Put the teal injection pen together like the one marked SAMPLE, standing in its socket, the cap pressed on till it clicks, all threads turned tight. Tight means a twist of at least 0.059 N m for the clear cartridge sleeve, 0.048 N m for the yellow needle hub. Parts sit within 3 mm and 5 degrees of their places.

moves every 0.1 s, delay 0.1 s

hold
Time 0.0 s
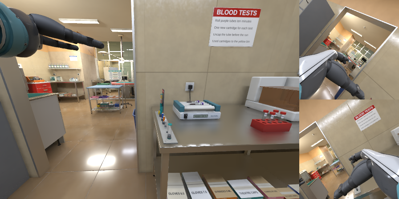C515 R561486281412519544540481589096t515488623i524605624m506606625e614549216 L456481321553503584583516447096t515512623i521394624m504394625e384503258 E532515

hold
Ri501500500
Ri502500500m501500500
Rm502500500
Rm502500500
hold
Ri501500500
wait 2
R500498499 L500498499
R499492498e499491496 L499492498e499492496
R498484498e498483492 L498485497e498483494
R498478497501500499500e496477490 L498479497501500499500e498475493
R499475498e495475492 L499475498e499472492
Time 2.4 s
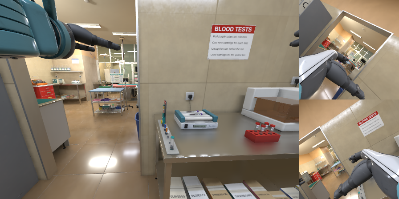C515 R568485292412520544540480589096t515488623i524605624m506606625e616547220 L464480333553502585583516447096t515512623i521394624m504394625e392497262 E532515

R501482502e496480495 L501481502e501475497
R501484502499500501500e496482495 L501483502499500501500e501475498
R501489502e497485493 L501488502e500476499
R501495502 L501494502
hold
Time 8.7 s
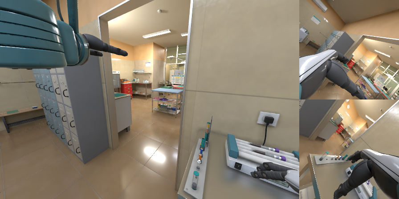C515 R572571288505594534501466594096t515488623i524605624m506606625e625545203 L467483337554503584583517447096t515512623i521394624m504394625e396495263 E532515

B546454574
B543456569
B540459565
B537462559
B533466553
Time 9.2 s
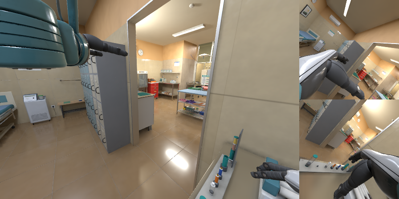C515 R572571288505594534501466594096t515488623i524605624m506606625e624545201 L467483337554503584583517447096t515512623i521394624m504394625e396495264 E532515

B528471546
B523475539
B518480531
B513485522
B508491514
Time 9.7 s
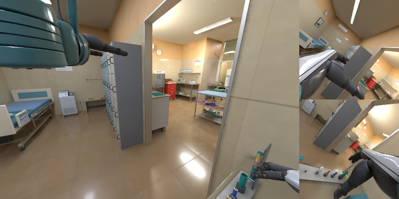C515 R572571288505594534501466594096t515488623i524605624m506606625e622545199 L467483337553503584583517447096t515512623i521394624m504394625e395495264 E532515

hold
hold
hold
hold
hold
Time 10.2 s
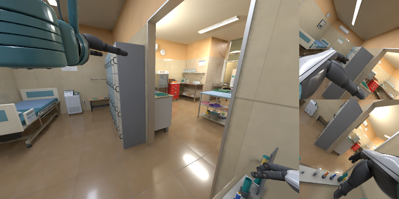C515 R572571288505594534501466594096t515488623i524605624m506606625e621545198 L467483337553503584583516447096t515512623i521394624m504394625e395495265 E532515

hold
hold
E498501
E482509
E453525
E419542
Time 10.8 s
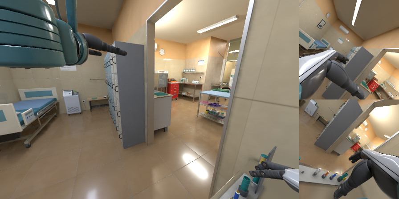C516 R570571291504594534497466594096t515488623i524605624m506606625e622545202 L462482336550503586585517450096t515512623i521394624m504394625e393495261 E530516

E392556
E381562
E387558
E412546
E447528
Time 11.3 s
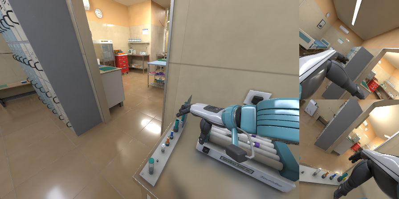C532 R524564322485594531447466578096t515488623i524605624m506606625e616538274 L409476302496503600599516503096t515512623i521394624m504394625e391488202 E498532

hold
hold
hold
hold
hold
hold
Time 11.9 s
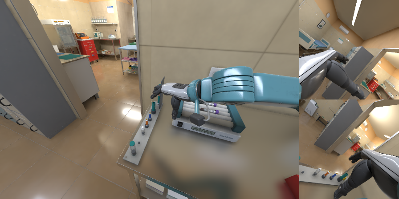C536 R512563325481594529438466570096t515488623i524605624m506606625e609537290 L401474291483503599597516516096t515512623i521394624m504394625e395487189 E490536

R499502505t500503501i500494501m500497500
R497504510501499499500t500508501i500488501m500491500
R496505515503499497500t500511501i500486501m500488500
R496505518504499496500t500511501i500488500m500488500
R497505519504498496500t500512500i500489500m500488500
R498505519503498497500t500512500i500489500m500488500
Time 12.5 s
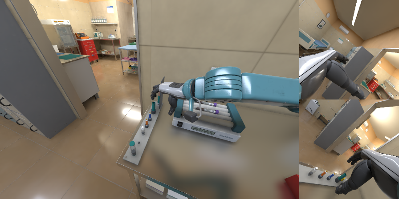C536 R510565332485594532435466568077t515500625i524589626m506593625e606538293 L401474291483503599597516516096t515512623i521394624m504394625e395487189 E490536

R498506519503499497500t500511500i500489500m500488500
R498506519503499497500t500511500i500488500m500488500
R498506519503499497500t500510500i500488500m500488500
R498507519503499498500t500510500i500488500m500488500
R498508519503499498500t500510500i500494500m500488500
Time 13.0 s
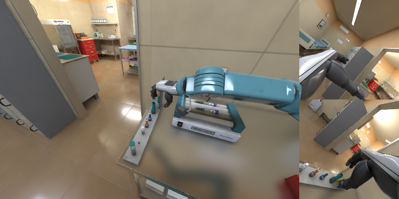C536 R510568342489593536431467565042t515516625i524572626m506575625e603540296 L401474291483503599597516516096t515512623i521394624m504394625e395487189 E490536

R499508518502499498500t500510500i500495500m500495500
R498508518502499498500t500506500i500499500m500498500e495500504
R498509518503499498500t500507498i499494498m500496498
R498510517503499497500t500502500i500499500m500497500
R498511516502499498500t500505499i500497499m500498499
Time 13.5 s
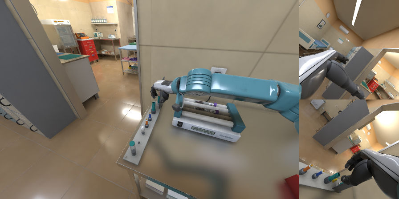C536 R509572352492591540429467562022t515528624i523564625m506566625e600541298 L401474291483503599597516516096t515512623i521394624m504394625e395487189 E490536

R498511516502499498500t501512497i499495499m500496499
R499512516502499498500t500501500i500499500m500499500
R498513516502499498500t500497501i500502501m500501501
R498514515
R498514514
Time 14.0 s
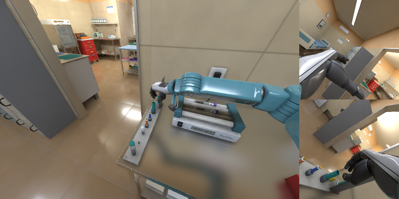C536 R508578361495590543427468560017t515531624i523563625m506564625e596544300 L401474291483503599597516516096t515512623i521394624m504394625e395487189 E490536

R498515513501500500500i500501500
R499516513
R499516512
R498517511
R498517510
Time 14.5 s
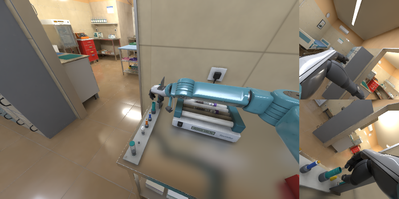C536 R507587367495590543426468559021t515529624i524564625m506565625e593548302 L401474291483503599597516516096t515512623i521394624m504394625e395487189 E490536

R499516508
R499513506e495503502
R499507503
hold
R500501500
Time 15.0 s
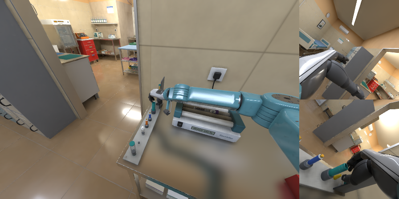C536 R507593371495590544426467559021t515529624i524564625m506565625e592551303 L401474291483503599597516516096t515512623i521394624m504394625e395487189 E490536

hold
hold
R500499504497502498500
R500499507495505497500
R499499508491508495500
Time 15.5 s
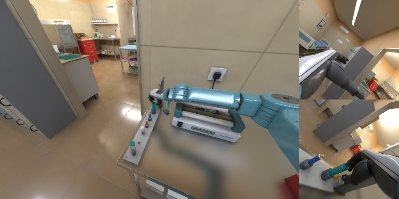C536 R507593372498591541427470562021t515529624i524564625m506565625e589549304 L401474291483503599597517516096t515512623i521394624m504394625e395487189 E490536

R499501508488511493500
R498502507487512491500
R498504506487512491500
R498504505487512492500
R498506505487512492500
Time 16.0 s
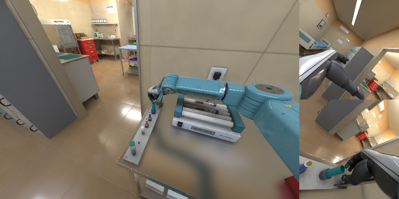C536 R507595375516597519439494579021t515529624i524564625m506565625e575544309 L401474291483503599597516516096t515512623i521394624m504394625e395487189 E490536

R498506505487512491500
R498507505487512491500
R498508504487512492500
R498509504488512492500
R498510503490510493500
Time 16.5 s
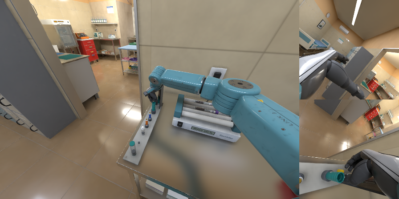C536 R507598376531595490459523588021t515529624i524564625m506565625e554543312 L401474291483503599597516516096t515512623i521394624m504394625e395487189 E490536

R498511501492508494500
R499511500495505497500
R499510500
R499506500
hold
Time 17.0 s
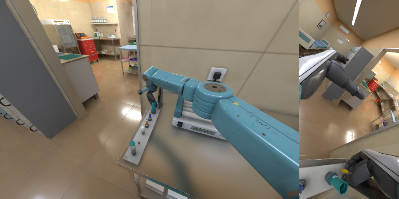C536 R506604376535591476470535589021t515529624i524564625m506565625e544546311 L401474291483503599597516516096t515512623i521394624m504394625e395487189 E490536

hold
Rt500503500i500497500m500497500
Rt500506500i500495500m500495500
hold
Rt500505500i500495500m500495500
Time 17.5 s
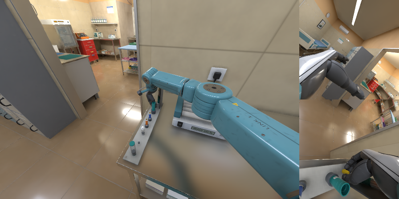C536 R506604376535591477469534589013t515533625i524561625m506561625e544546311 L401474291483503599597516516096t515512623i521394624m504394625e395487189 E490536

Rt500505500i500495500m500495500
Rt500505500i500495500m500495500
Rt500505500i500494500m500495500
Rt500502499i500499499m500499499
Rt500505498i499498499m500499499
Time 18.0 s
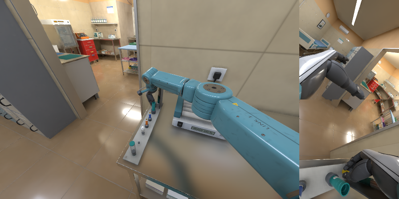C536 R506604376535591477469534589005t515536625i524555626m506556626e544546311 L401474291483503599597516516096t515512623i521394624m504394625e395487189 E490536

Ri499500499
Rt500507498i500497499m500496499
Rt500506499
hold
hold
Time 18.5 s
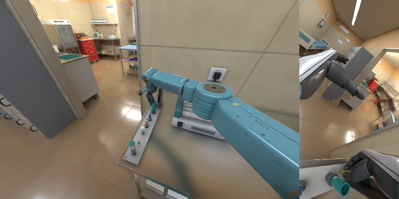C536 R506604376535591477469534589004t515537625i524555625m506557626e544546311 L401474291483503599597516516096t515512623i521394624m504394625e395487189 E490536

R498499500
R495497499
R491496497
R487496496
R484497493
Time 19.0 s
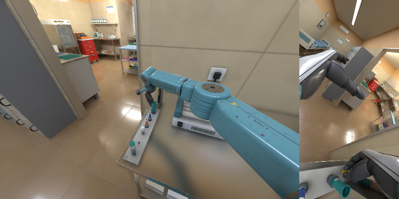C536 R502602375535591477469534589003t515538625i524555625m506557626e541545310 L401474291483503599597516516096t515512623i521394624m504394625e395487189 E490536

R483498490
R481498485
R480497480e499494500
R479497473
R479498466
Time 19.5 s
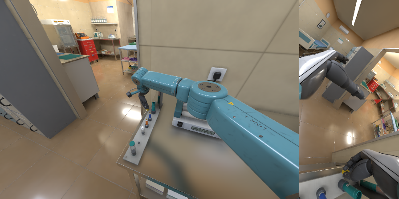C536 R492601366535591477469534589003t515538625i524555625m506557626e540544310 L401474291483503599597516516096t515512623i521394624m504394625e395487189 E490536

R480500458
R482500453
R485499451
R488499451e505495501
R492500456
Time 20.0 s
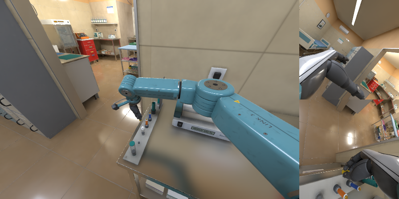C536 R483601342535591478469534589003t515538625i524555625m506557626e544542311 L400474291483503599597517516096t515512623i521394624m504394625e395487189 E490536

R495501460
R496500466t501505499i499498500m500495498
R498500471
R500500477
R501500484
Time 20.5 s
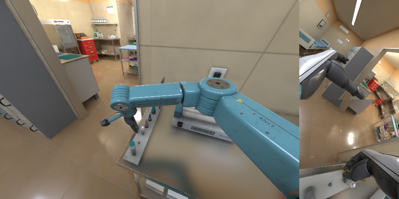C536 R481601325535591477469534589003t516537625i524555626m506557626e545542311 L400474291483503599597516516096t515512623i521394624m504394625e395487189 E490536

R501500492
hold
hold
hold
R501501498504500503500
R502502496508500506500
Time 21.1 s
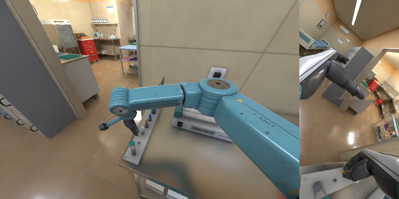C536 R481601323534592479469532589003t516537625i524555626m506557626e546543311 L400474291483503599597516516096t515512623i521394624m504394625e395487189 E490536

R503503496510500507500e512498502
R502503496510500507500
R501504498
R501505499502500501500t500504498i500499499m500496498
Rt500501500i500499500m500499500
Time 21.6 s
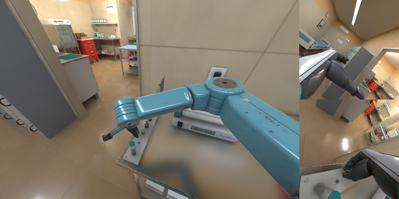C536 R482603322526596491467517593003t516537625i524555626m506557626e551542312 L401474291483503599597517516096t515512623i521394624m504394625e395487189 E490536

Rt500499500i500501500m500501500
Rt500499500i500502500m500502500
Rt500498500i500503500m500502500
Rt500497500i500503500m500503500
Rt500494500i500506500m500505500
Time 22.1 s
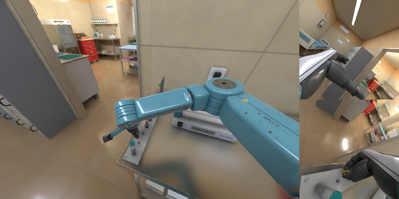C536 R482603321526596491467517593008t516535625i524557626m507559627e550543312 L401474291483503599597516516096t515512623i521394624m504394625e395487189 E490536

Rt500492499i500509500m500508499
Rm500506499
Rt499496499m500503499
Rt499499500i500501500
hold
hold
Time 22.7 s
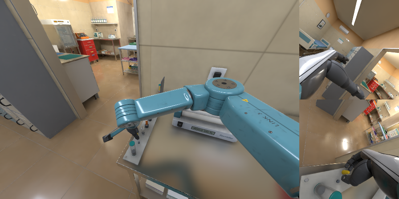C536 R482603321526596491467517593023t515527625i524566626m507566625e550543312 L401474291483503599597517516096t515512623i521394624m504394625e395487189 E490536

hold
R500495500 L498506502498502499500t500495501i500505501m500506500e488506504
R500489500501500501500i500501500 L495513505496505498500t500489501i500511501m500511500e476515509
R501484500503498503500 L490524510494509497500i500512501m500512500e468525509
R504483500505497506500 L487533515492512496500t500488500i500512500m500512500
R507483501508496510500 L487538517490515496500t500488500i500511500m500512500
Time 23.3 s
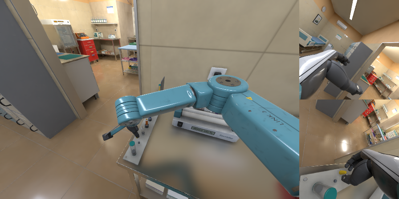C536 R483597322522598496464512592024t515527625i524567626m507566625e554540312 L398483295495512599599513503078t515500624i521407626m504406625e383496192 E490536

R508484502510495512500 L489541518489516496500t500487500i500511500m500512500
R509485502510493513500 L491541520490516496500t500487500i500511500m500512500
R510484503510493513500 L494541521490517496500t500488500i500512500m500512500
R512484505510492513500 L497541522490517497500t500498500i500502500m500501500
R513484508509492512500 L499541523491517497500t501487498i500508499m500504499
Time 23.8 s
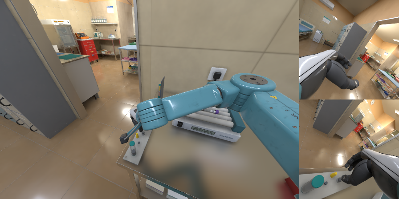C536 R487589324498599516453485587024t515527625i524567626m507566625e571539310 L395506305526529592596505471044t515483624i521424626m504423625e367520200 E490536

R516484513509491511500 L503541524492517497500t500499500i500503500m500503500e486540518
R517487518508489510500 L508541525492518498500t500497500
R516498523506488507500e541505484 L511540525493518498500t500495500i500505500m500502500
R514508526505488505500e532507485 L513540526493518498500t501482496i500512497m500505498
R508513520503491502500 L516540528494518498500t499500500i500499500m500501500
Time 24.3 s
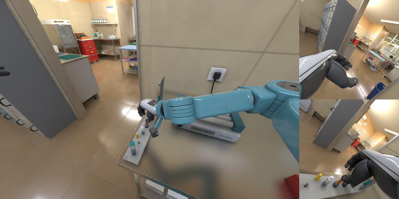C536 R494585334479594526441466574024t515528625i524567626m507566625e592542303 L400527318555539574581495442030t516474624i521431625m504427625e362535208 E490536

R503513511 L520539530495519499500
R500508504500499500500 L524538530496519499500t499511502
L528536530496519499500
L532534530498518500500
L535533530499518500500
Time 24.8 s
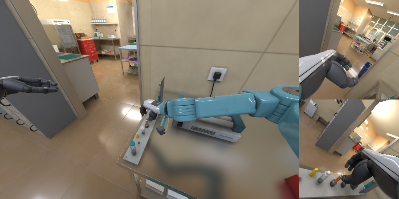C536 R495589337478594526438466571024t515528625i524567626m507566625e594544302 L415547332577543547556489418037t515480624i521427625m504427625e364559231 E490536

L537532529499517500500
L538530529500516500500
L540528528501516500500
L541526528501516500500
L542524527502515500500
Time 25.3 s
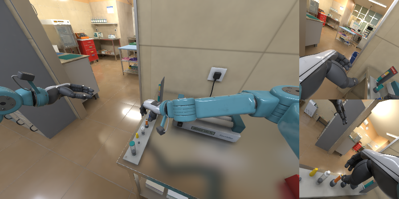C536 R495589337478594526439466571024t515528625i524567626m507566625e594544302 L437563346588543521529489405038t515480624i521427625m504427625e376572251 E490536

L543523527502515500500
L544522527503514500500
L546521526504514500500
L547520525504514500500
L547518525504513500500
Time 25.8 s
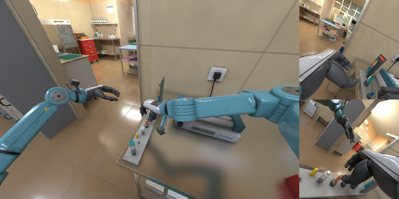C536 R495589337478594526439466571024t515528625i524567626m507566625e594544302 L461574359591542499502494400038t515480624i521427625m504427625e395577270 E490536

L546519524504512500500
L545519521504511500500
L540519514503508500500
L535520507502504501500
L530522501
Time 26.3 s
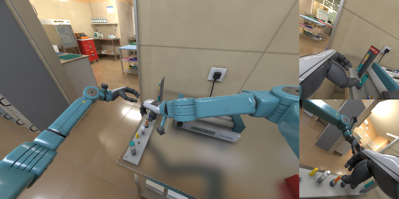C536 R495589337478594526439466571024t515528625i524567626m507566625e594544302 L483584367589542485484500401038t515480624i521427625m504427625e416577282 E490536

L527523498
L521518498
L515513498
L508506499
hold
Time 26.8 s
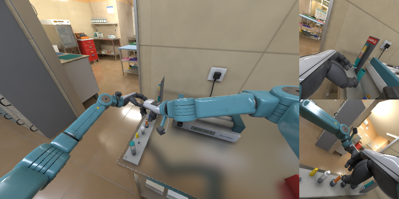C536 R495589337478594526439466571024t515528625i524567626m507566625e594544302 L493592366589543486484500401038t515480624i521427625m504427625e422580281 E490536

hold
R500505500
R500511500
R499519501
R499522501
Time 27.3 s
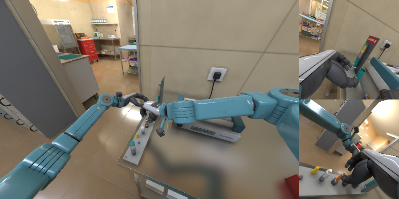C536 R495593337478594526439466571024t515528625i524567626m507566625e593547302 L493592366589543486484500401038t515480624i521427625m504427625e422580281 E490536

R500519500
R500513499
R500507499
hold
hold
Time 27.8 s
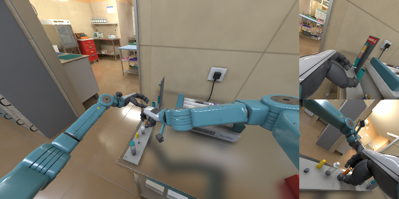C536 R495599337478594526439466571024t515528625i524567626m507566625e593551302 L493592366589543486484500401038t515480624i521427625m504427625e422580281 E490536

Rt500504500i500496500m500497500
Rt500506500i500494500m500495500
Rm500495500
Rt500505500i500494500m500495500
Rt500505500i500494500m500495500
Rt500505500i500494500m500495500
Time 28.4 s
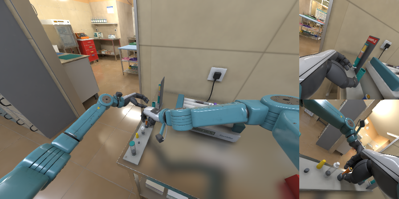C536 R495599337478594526439466571009t515535625i524559626m507559625e593551302 L493592366589543486484500401038t515480624i521427625m504427625e422580281 E490536

Rt500505500i499493500m500495500
Rt500500499i499493500m500499500
Rt500505498i499498499m500498499
hold
Rt501508499i500499499m500497499
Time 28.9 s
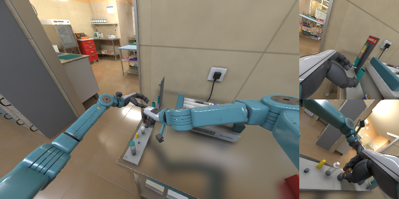C536 R495599337478594526439466571005t515536624i524554626m507557625e593551302 L493592366589543486484500401038t515480624i521427625m504427625e422580281 E490536

Rt501507499i500498499
hold
hold
R500495501
R500490501
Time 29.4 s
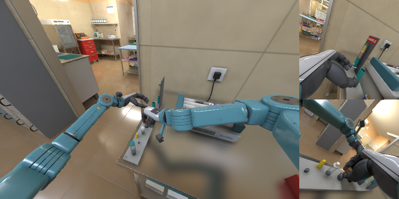C536 R495599337478594526439466571004t515537625i524554626m507557626e593551302 L493592366589543486484500401038t515480624i521427625m504427625e422580281 E490536

R500485501
R500481501499500499500e502484501
R503473504498500498500e501475501
R507467508497500498500e504471498
R513467517496500497500
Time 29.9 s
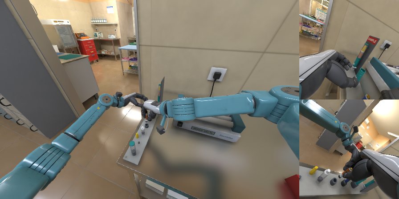C536 R496587339480595524438469572004t515537625i524554626m507557626e594541302 L493592366589543486484500401038t515480624i521427625m504427625e422580281 E490536

R518470526496500497500
R519478534496500496500 L500501500
R517485539496500496500
R510493540496500497500
R504499537497500498500
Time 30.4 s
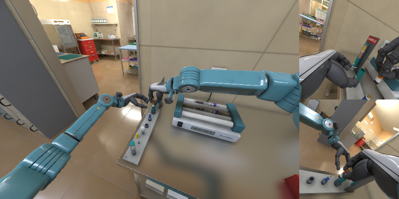C536 R505576356485598516436478574004t515537625i524554626m507557626e594533301 L493592366589543486484500401038t515480624i521427625m504427625e422580281 E490536

R500502527498500498500
R498502516e490498505
R499501507500500499500e495497502
hold
hold
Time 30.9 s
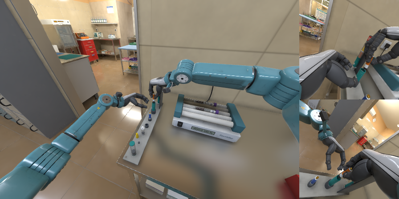C536 R505577364488598514435481574004t515537625i524554626m507557626e590532303 L493592366589543486484500401038t515480624i521427625m504427625e422580281 E490536

R500501500
hold
hold
R501501499504500501500
R501502498507500502500
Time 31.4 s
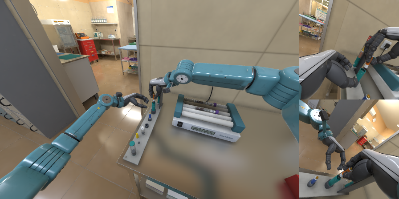C536 R505577364487598516436479574004t515537625i524554626m507557626e591532303 L493592366589543486484500401038t515480624i521427625m504427625e422580281 E490536

R501503498507500502500
R500504499504500501500
R500506500
R500508500t501506498m499496498
R500509500
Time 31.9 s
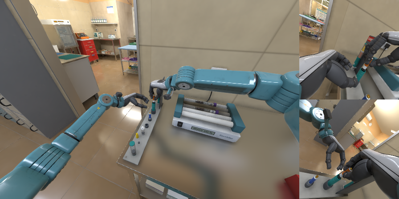C536 R505580364486596523436473572003t515537625i524554626m507557626e592535302 L493592366589543486484500401038t515480624i521427625m504427625e422580281 E490536

R500509500
R500508500
R500508500t500504499m500498499
R500507500t500501500i500499500m500499500
Rt500499500i500501500m500501500
